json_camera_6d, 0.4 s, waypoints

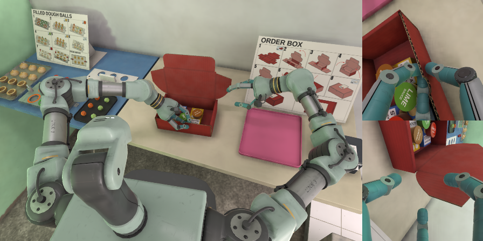R 222 -110 929, -74 10 66, -25 -96 -14, 69, tips 0 -43 146, 37 22 147, -37 21 146. L 23 13 953, 71 53 47, -21 79 -58, 1, tips 0 13 146, 6 -3 146, -6 -3 146. Base. Camera 1593, -8 -65 -76
{"right": {"position": [0.222, -0.110, 0.929], "rotation": [-0.619, 0.270, -0.737, -0.251, -0.958, -0.141], "gripper": 0.069, "thumb": [0.000, -0.043, 0.146], "index": [0.037, 0.022, 0.147], "middle": [-0.037, 0.021, 0.146]}, "left": {"position": [0.023, 0.013, 0.953], "rotation": [0.675, -0.316, -0.667, -0.206, 0.787, -0.581], "gripper": 0.001, "thumb": [0.000, 0.013, 0.146], "index": [0.006, -0.003, 0.146], "middle": [-0.006, -0.003, 0.146]}, "base": [0.000, 0.000, 0.000]}

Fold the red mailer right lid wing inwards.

{"right": {"position": [0.222, -0.110, 0.929], "rotation": [-0.619, 0.269, -0.738, -0.250, -0.958, -0.140], "gripper": 0.069, "thumb": [0.000, -0.043, 0.146], "index": [0.037, 0.021, 0.147], "middle": [-0.037, 0.021, 0.146]}, "left": {"position": [0.024, 0.020, 0.961], "rotation": [0.678, -0.321, -0.661, -0.197, 0.787, -0.584], "gripper": 0.017, "thumb": [0.000, -0.009, 0.132], "index": [-0.023, 0.013, 0.121], "middle": [0.023, 0.013, 0.121]}, "base": [0.000, 0.000, 0.000]}
